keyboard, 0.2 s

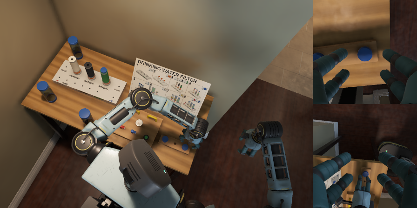R 473 1011 273, 0 100 0, -27 0 -96, 38, tips 19 -27 131, 19 28 131, -19 27 131, -19 -27 131. L 270 1220 347, -1 100 0, 86 1 -51, 49, tips 18 33 131, 19 -33 131, -19 -33 131, -19 33 131. Base. Camera 1322, 7 91 42, 100 -8 0

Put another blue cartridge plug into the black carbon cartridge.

R> x1 L> f11 s1
